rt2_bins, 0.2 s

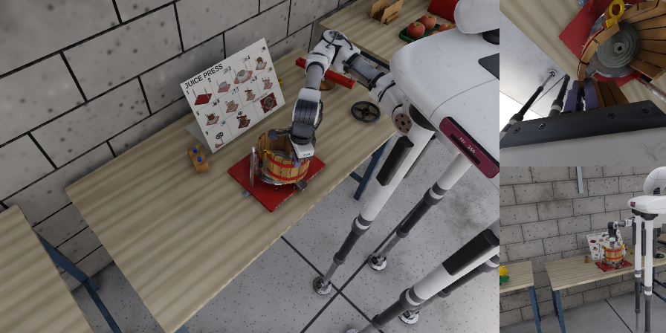R 324 332 923, 1 0 -100, 99 -14 1, 9. Base. Camera -228 721 1806, 54 -22 -81, -38 -93 0

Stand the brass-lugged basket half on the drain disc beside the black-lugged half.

0 142 122 123 128 128 163 255 128 128 128
